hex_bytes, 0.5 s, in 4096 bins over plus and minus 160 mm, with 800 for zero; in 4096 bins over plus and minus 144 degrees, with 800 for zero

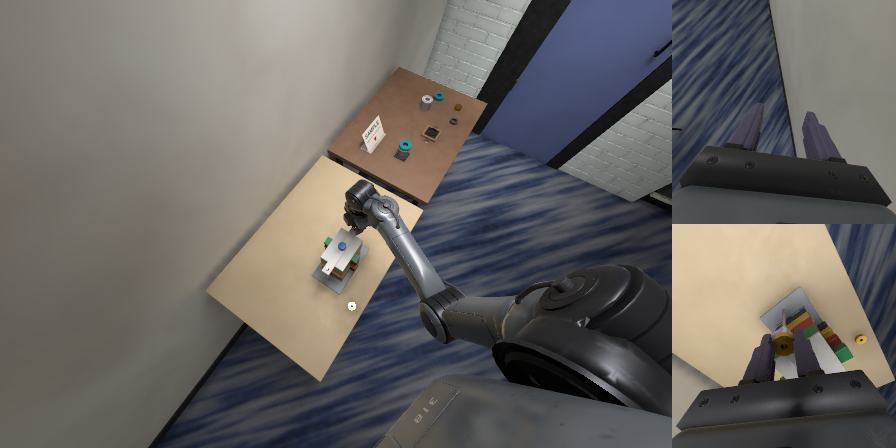R 71 835 374, 1 100 0, 49 -1 -87, 29. L -674 602 -452, -51 76 -41, -62 0 78, 54. Base. Head -41 65. Camera 1020, 0 91 42, 100 0 0

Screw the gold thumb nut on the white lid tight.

7FD7FE8027F67FFB86FFF8008008008008008006CE800800800800800
